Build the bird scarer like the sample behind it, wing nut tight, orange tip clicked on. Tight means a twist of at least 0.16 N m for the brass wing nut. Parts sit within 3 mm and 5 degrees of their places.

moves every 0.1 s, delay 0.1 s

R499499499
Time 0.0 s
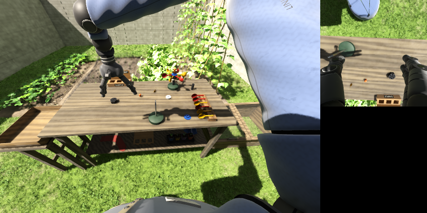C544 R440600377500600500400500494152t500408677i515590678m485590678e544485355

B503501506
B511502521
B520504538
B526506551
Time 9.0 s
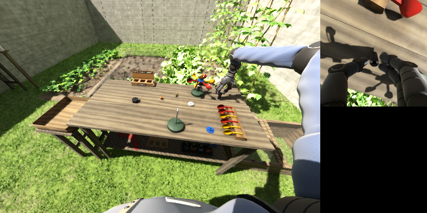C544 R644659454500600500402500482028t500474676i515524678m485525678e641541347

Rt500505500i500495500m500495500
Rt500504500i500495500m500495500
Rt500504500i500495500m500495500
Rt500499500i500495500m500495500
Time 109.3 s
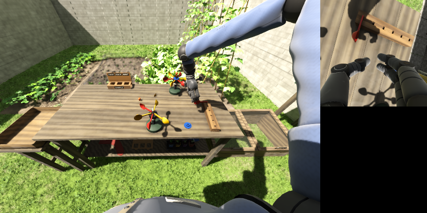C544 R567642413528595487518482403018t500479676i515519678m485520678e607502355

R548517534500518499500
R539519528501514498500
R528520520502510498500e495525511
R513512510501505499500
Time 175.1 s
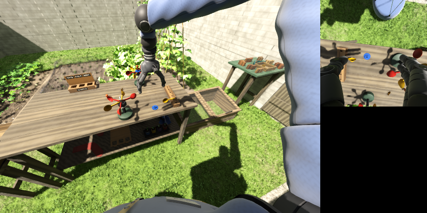C544 R489604396500600498409499458138t500419677i515580679m485579679e587487353

R562501489496474499500t500506500i500489500m500489500e543495482
R561501490496475499500t500506500i500489500m500488500e539495481
R562501490495475498500t500507500i500488500m500488500e535494480
R563500490495474498500t500508500i500489500m500488500e532494480
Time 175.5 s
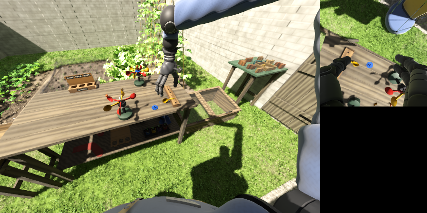C544 R516605392500600493432495427117t500427677i515567678m485566678e606484345

R563501490496474497500t500508500i500488500m500488500e529494480
R562501490497475497500t500508500i500488500m500488500e525493480
R556500490497477496500t500509500i500488500m500488500e521493482
R547500491497481496500t500509500i500488500m500488500e515495486
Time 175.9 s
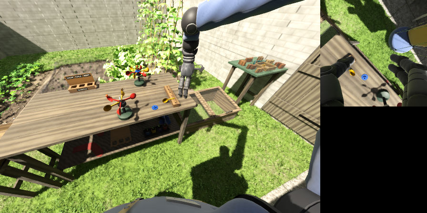C544 R543606388506599488464491407093t500437677i515553678m485552678e620481335

R527499495498489497500t500510500i500488500m500488500e507497492
Rt500509500i500488500m500488500
R499498500t500511500i500488500m500488500
R498499500500500499500t500512500i500488500m500488500
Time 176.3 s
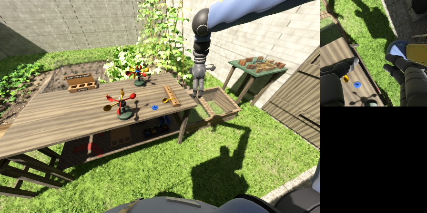C544 R557606386511599487482489402067t500448677i515539678m485537678e625479330

Rt500512500i500488500m500488500
Rt500512500i500488500m500489500
R500498498t500512500i500494500m500495500
Rt500512500i500495500m500496500
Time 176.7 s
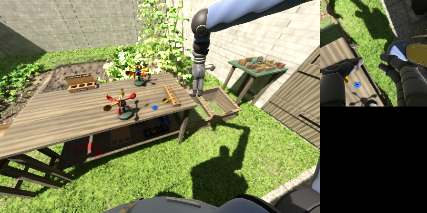C544 R557606386512598487482489402039t500462677i515524678m485523678e624479330

Rt500512500
Rt500501499i500497499m500497499
Rt500501500i500499500m500499500 B501500501
Rt500502500i500499500m500499500 B507501507
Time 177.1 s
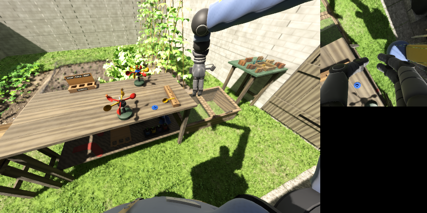C544 R557606386512598487482489402022t500475677i515520678m485520678e624479330

Rt500508499i500496499m500496499 B516502517
Rt500511496i500493497m500493497 B526503527
Rt500502500i500501500m500501500 B534503536
Rm500504501 B540504542
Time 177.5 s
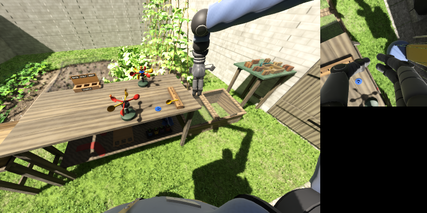C544 R556606387511599487482490402012t500481675i515516677m485516677e623479333

B544506547
B545506548
B544506547
B541505544
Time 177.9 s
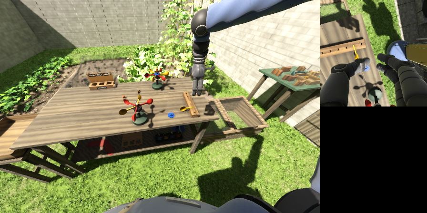C544 R557606386512598487482489402017t500479676i515519678m485519678e624479330

B536504538
B528503530
B518502520
B508501509
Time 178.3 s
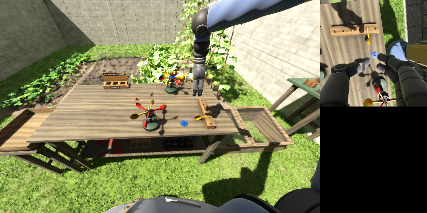C544 R557606385512598487481489402017t500479676i515519678m485519678e625478329

hold
hold
hold
hold
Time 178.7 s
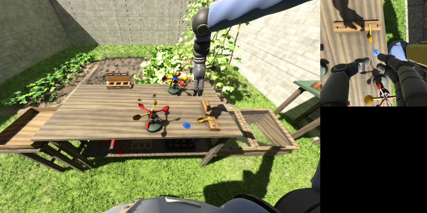C544 R557605386512599487482490402017t500479676i515519678m485519678e625478330

hold
hold
hold
R506502497500499499500
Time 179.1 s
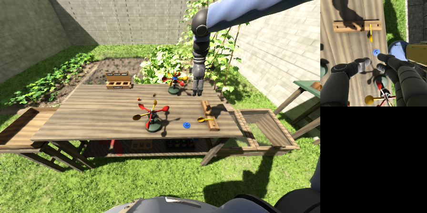C544 R557606386512598487482489402017t500479676i515519678m485519678e624479330

R513510496499499498500
R522528494497498498500
R529545493497497497500e509523512
R533554492497497496500e508527514
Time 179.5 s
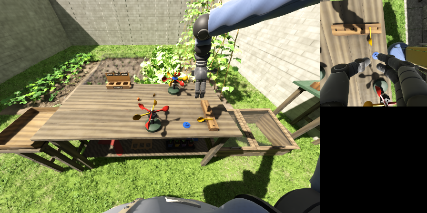C544 R563612385514598485483488402017t500479676i515519678m485519678e627482332

R533554492497497496500e508528514
R533554491497497496500e508530515
R531553491498497496500e509533515
R525549492499498496500e515545515
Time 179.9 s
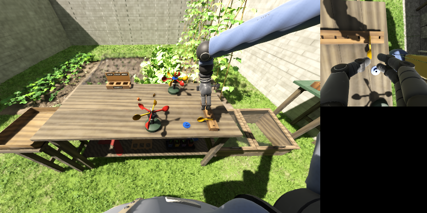C544 R578636382520596480487483402017t500479676i515519678m485519678e630493337

R518541494499499497500e514541512
R510523497
R502506498
R498498498
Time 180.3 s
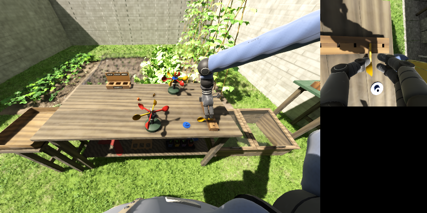C544 R586654380524595479488481403017t500479676i515519678m485519678e634507342

hold
hold
hold
R500499500
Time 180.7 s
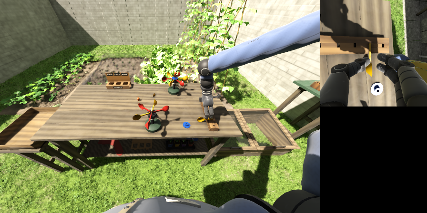C544 R586653380524595479488482402017t500479676i515519678m485519678e634507342

R500498501
R500498501
hold
hold
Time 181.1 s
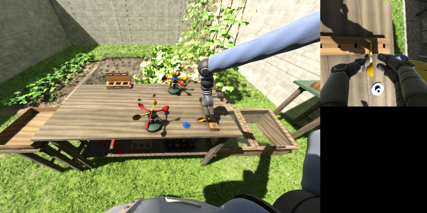C544 R587653380524595479488481402017t500479676i515519678m485519678e634507342

R498513498500499500500e502516506
R498526498e507534510
R499527498e507533509
R500518499
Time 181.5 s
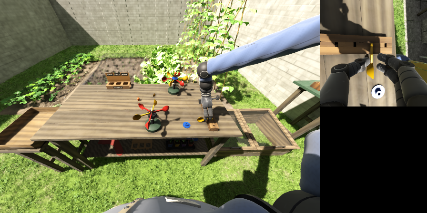C544 R586659380524595479489481402017t500479676i515519678m485519678e635514344

R499507499
R498500499
hold
hold
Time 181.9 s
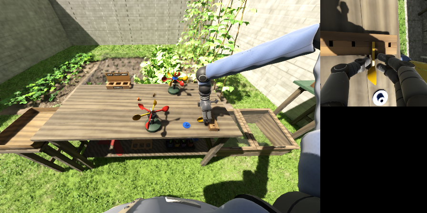C544 R586665380524595479489481402017t500479676i515519678m485519678e636518345

R499499499t500503500i500496500m500497500
Rt500504500m500496500
Rt500504500i500495500m500496500
Rt500504500i500495500m500496500
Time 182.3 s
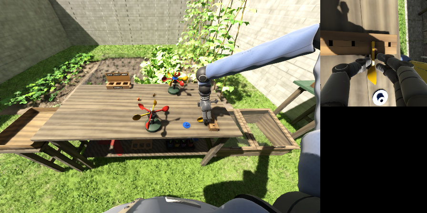C544 R586665380524595479489481402012t500482676i515517678m485517678e636518345

Rt500504500i500495500m500496500
Rt500504500i500495500m500496500
Rt500504500i500494499m500496500
Rt500499500i500494499m500501500
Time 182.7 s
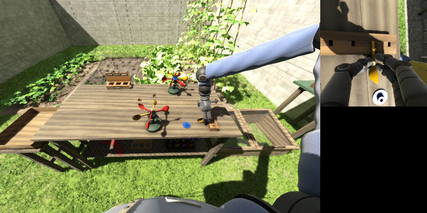C544 R586665380524595479489481402005t500486677i515514679m485513678e636518346

Ri500497500m500501500
Rt500505498i500496498m500496498
Rt500511496i500492496m500491497
Rt500515494i500488495m500489496
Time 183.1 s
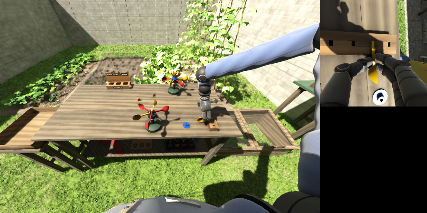C544 R586665380524595479489481402003t500487676i515512678m485513678e636518346

hold
R499499499t500512495m500490496
hold
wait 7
R499490499
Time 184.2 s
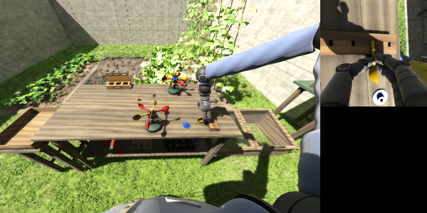C544 R586665380524595479489481402001t500488676i515511678m485512678e636518346

R499479499
R498470499
R493466497500497500500
R475465492500482500500e483473500
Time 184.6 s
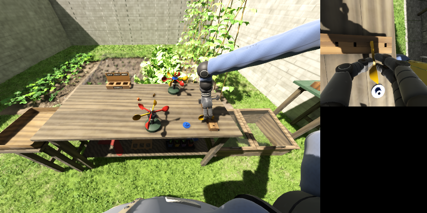C544 R586656380524595480489482402001t500488676i515510678m485512678e637514343

R456467487500465499500
R444467484501457499500
R442468483501455500500
R445469483500455501500e465471503
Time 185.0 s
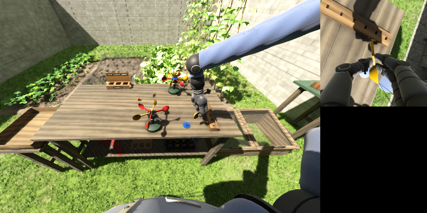C544 R567641375531595495539483410001t500488676i515510678m485512678e626501344

R445470483499455501500e467470500
R444469483500456501500t500512494i500491496e471472497
R444469484500456501500e476475495
R444470483499456501500e482478493
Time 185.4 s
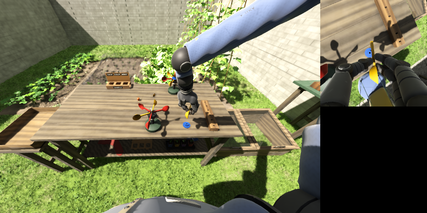C544 R544628368527595516587483455001t500488676i515510678m485512678e610486345

R444472484499455501500e487481493
R443481484499453501500e489490497
R442492484499453501500e491500505
R445506486499455502500e492512512
